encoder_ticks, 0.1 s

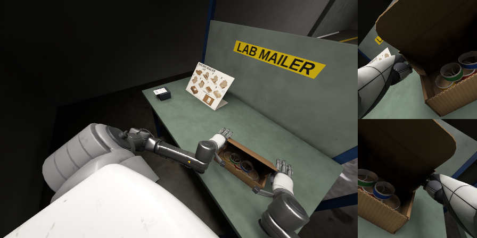R joints 25 42 -68 117 -20 -72 86, 559 -135 934, 35 3 -94, 94 2 35, 38, tips 31 106 100, 28 154 105, 5 165 110, -19 157 105. L joints 20 38 -62 116 -21 -73 80, 560 138 933, 34 -2 -94, -94 -2 -34, 40, tips 31 -105 100, 29 -155 105, 5 -166 110, -19 -156 106. Torso joints 865. Base. Camera 112 56 1565, 51 48 -72, 69 -73 0
2329,2527,1275,3379,1823,1232,3021,38,31,106,100,28,154,105,5,165,110,-19,157,105,2276,2481,1345,3372,1812,1221,2962,40,31,-105,100,29,-155,105,5,-166,110,-19,-156,106,865,0,0,2048

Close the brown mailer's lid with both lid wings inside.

2344,2584,1259,3380,1850,1352,2986,40,30,103,104,29,153,106,5,165,111,-19,156,106,2279,2477,1334,3367,1806,1220,2952,41,30,-102,104,30,-155,105,5,-165,110,-19,-156,106,866,0,0,2048
